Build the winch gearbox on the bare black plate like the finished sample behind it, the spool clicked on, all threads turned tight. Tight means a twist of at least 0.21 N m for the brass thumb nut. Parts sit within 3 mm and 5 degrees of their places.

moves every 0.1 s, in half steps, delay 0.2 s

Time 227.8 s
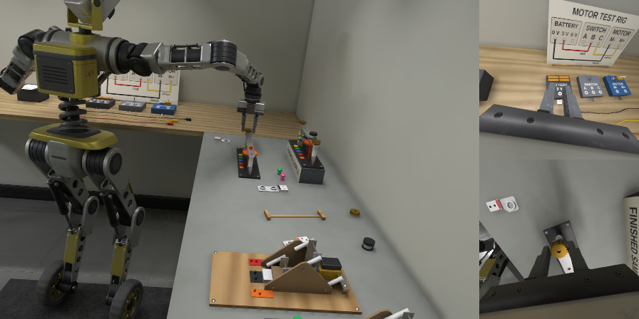C522 R524612606500600500600500500035e494531546 L309573707516562577598500480017e266590626

R500502500500398500500
R500500500500398500500
R500498500500398500500
R500500500500398500500
R500500500500398500500
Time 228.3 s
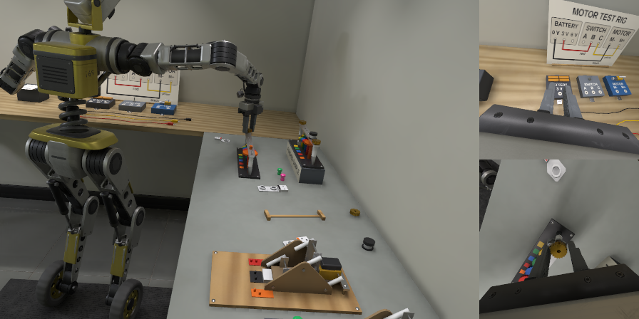C522 R524612606500600499557500582035e494531546 L309573707516562577598500480017e266590626

R500500500501398502500
R500500500500398500500
R500500500500398500500
R500500500500398500500
R500500500500414500465
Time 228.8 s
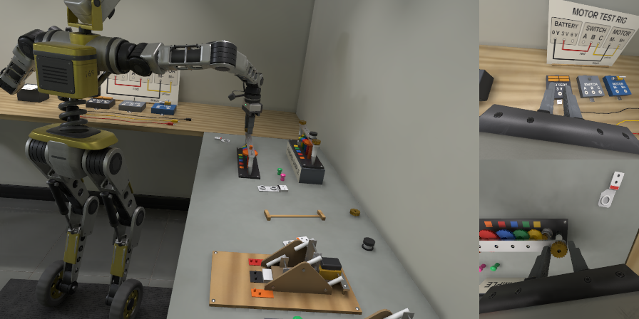C522 R524612606500600500464500593035e494531546 L309573707516562577598500480017e266590626

R500500500500488500500
R500500500500566500500e499506496
R502500499500602500500
R500500500500608500500
R500502500500608500500
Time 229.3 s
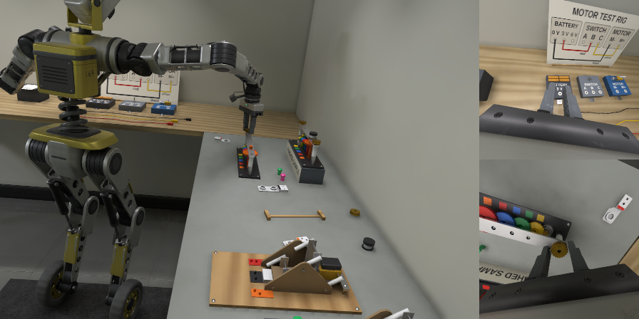C522 R524612606500600500454500589035e494532546 L309573707516562577598500480017e266590626

R500502500500608500500
R500502500500610500500
R500502500500610500500
R500502500500608500500
R501502502500608500500
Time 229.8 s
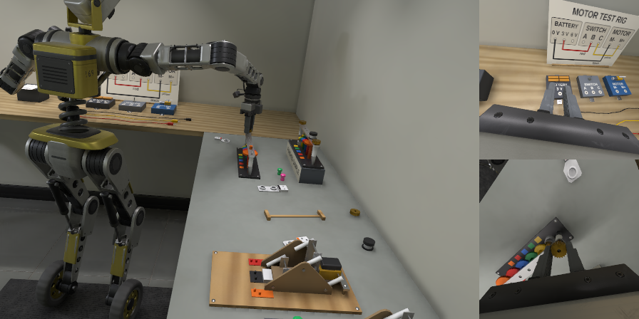C522 R524612606500600500553500585027e494531546 L309573707516562577598500480017e266590626

R501502502500610500500
R501502502500610500500
R501502502500608500500
R501502502500608500500
R501502502500610500500e501504502
